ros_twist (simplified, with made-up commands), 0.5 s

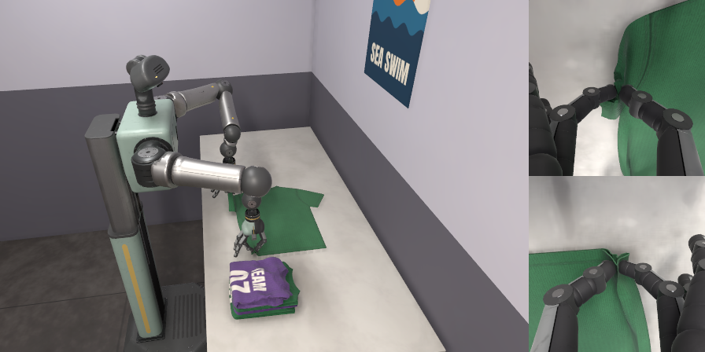R 405 -173 832, 0 -11 -99, -100 0 0, 1, tips 0 -10 144, 23 79 145, 0 8 145, -23 77 145. L 343 191 878, 0 0 -100, 100 0 0, 1, tips 0 11 143, 23 -89 140, 0 -7 145, -23 -84 143. Base. Camera 278 -1333 1939, 12 83 -54, 99 -16 -1

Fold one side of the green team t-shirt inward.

right_twist: {linear: {x: 0.022, y: 0.001, z: 0.014}, angular: {x: 0.00, y: 0.00, z: 0.00}}
right_gripper: {position: 0.000}
right_thumb: {thumb_x: 0.000, thumb_y: 0.000, thumb_z: 0.000}
right_index: {index_x: 0.000, index_y: 0.000, index_z: 0.000}
right_middle: {middle_x: 0.000, middle_y: 0.000, middle_z: 0.000}
right_ring: {ring_x: 0.000, ring_y: 0.000, ring_z: 0.000}
left_twist: {linear: {x: 0.081, y: -0.002, z: 0.062}, angular: {x: 0.00, y: 0.00, z: 0.00}}
left_gripper: {position: 0.000}
left_thumb: {thumb_x: 0.000, thumb_y: 0.000, thumb_z: 0.000}
left_index: {index_x: 0.000, index_y: 0.000, index_z: 0.000}
left_middle: {middle_x: 0.000, middle_y: 0.000, middle_z: 0.000}
left_ring: {ring_x: 0.000, ring_y: 0.000, ring_z: 0.000}
cmd_vel: {linear: {x: 0.000, y: 0.000}, angular: {z: 0.000}}
